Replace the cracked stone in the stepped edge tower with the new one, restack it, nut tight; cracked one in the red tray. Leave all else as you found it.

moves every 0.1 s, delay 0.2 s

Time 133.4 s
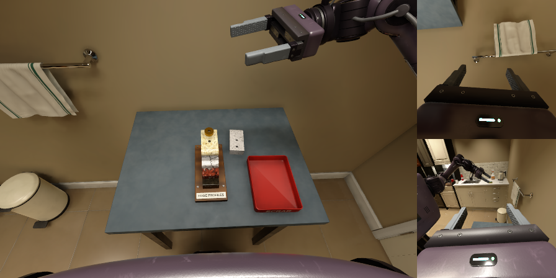C553 R516548336402518490490497599078e617566277 L384563319493558581402481506079e376555197 E498553

R528541506499524489500 L548521511489515510500
R528541506498525488500 L547521511489516510500
R530542506496526489500 L547521510489516509500
R530540505495525490500 L545520510490516509500
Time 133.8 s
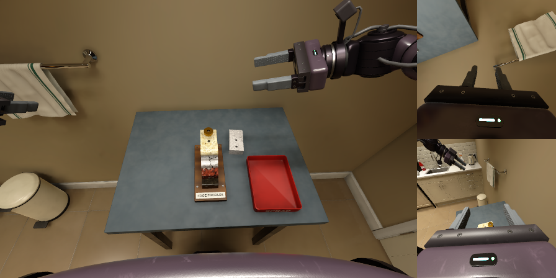C553 R528567339410535526527498596078e627563255 L404572324500571570411469532042e370550217 E498553

R526534503495521491500 L538516508492513507500e501498551
R521528503495517493500e502489490 L530513506494511506500e503492538
R519525502496515494500e501489490 L526511506495510506500e504487533
R525532501494519494500e502488490 L532513507493512507500e507483540
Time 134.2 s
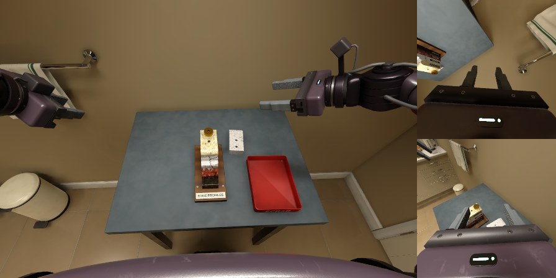C553 R539583342428549550556499583078e631553243 L421580328505580560423465554042e369548238 E498553

R531539502492525493500 L541518508491515507500e515479548
R534543503490527492500 L547520510491518508500e520477550
R534545501489526493500 L548520511491519508500e526472548
R528535501491522495500 L547520510490519508500e532467545
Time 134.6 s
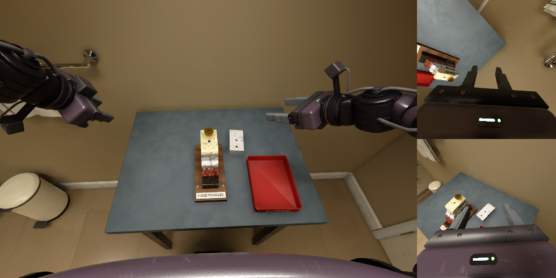C553 R552599343454562564581500558078e631549240 L438588333508587548442465573042e375539258 E498553

R519523499494516497500 L546520509491518508500e538466542
R511513498497509498500 L545519509492519507500e542473540
L545519509491519506500e546479538
L545519509491519506500e553479535
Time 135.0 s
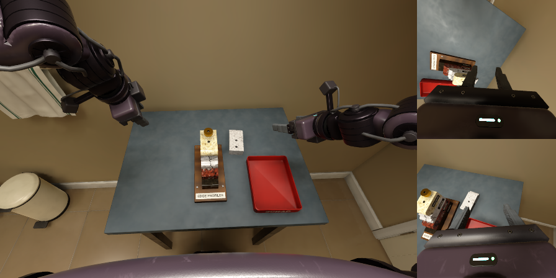C553 R561611343474570566593500536078e630553242 L459597338508594532470471591042e391525276 E498553

L545519510491520506500e556487533
L545519510491520506500
L545519509491520506500
L543518509492519505500
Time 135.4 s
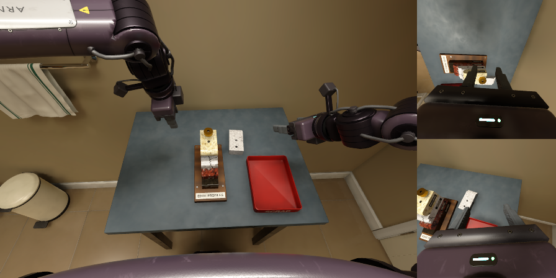C553 R561611343475570566593500536078e630553242 L479606343506599516501484599042e415520291 E498553

L540517508492518504500
L531513506494515503500
L520508504496510502500
L510504502498505501500
